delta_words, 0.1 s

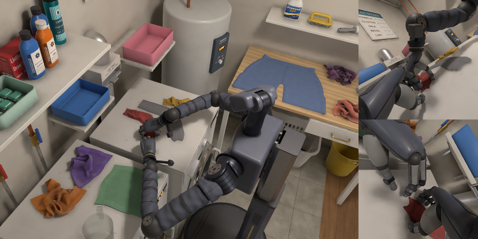R -82 1358 1214, -6 97 25, -99 -3 -11, 61, tips 15 11 124, 21 87 126, 4 88 125, -13 86 122, -27 88 109. L -74 1341 1128, -8 75 66, 9 66 -74, 17, tips 15 -31 125, 21 -63 125, 4 -63 125, -13 -64 122, -27 -66 109. Base. Camera 2224, 4 71 70, 100 -6 0

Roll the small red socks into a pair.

R down 1 tipaway 0 close 14t500510500i500493500m500494500r500494500l500495500 L right 0t500500500i500500500m500501499r500500500l500500500 B500500500
